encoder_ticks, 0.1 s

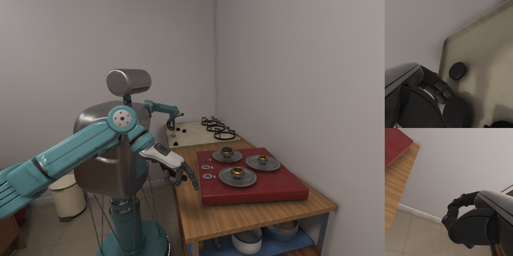R joints 124 102 -81 130 -97 85 -144, 403 -440 233, 0 0 -100, 99 -17 0, 0, tips 32 78 95, 29 110 121, 5 40 64. L joints 105 106 -112 63 61 -76 102, 153 827 21, -1 0 -100, 71 -71 0, 54, tips 15 -12 125, 21 -81 126, 4 -81 125. Torso joints 196. Base. Camera 500 -856 529, -8 95 -29, 100 7 -5
3457,3210,1125,3523,944,3016,410,0,32,78,95,29,110,121,5,40,64,3238,3252,776,2767,2741,1182,3207,54,15,-12,125,21,-81,126,4,-81,125,196,0,0,2048

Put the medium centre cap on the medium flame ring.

3457,3210,1125,3523,944,3016,410,0,32,78,95,29,110,121,5,40,64,3238,3252,776,2768,2741,1182,3207,45,15,-17,125,21,-77,126,4,-77,125,196,0,0,2048
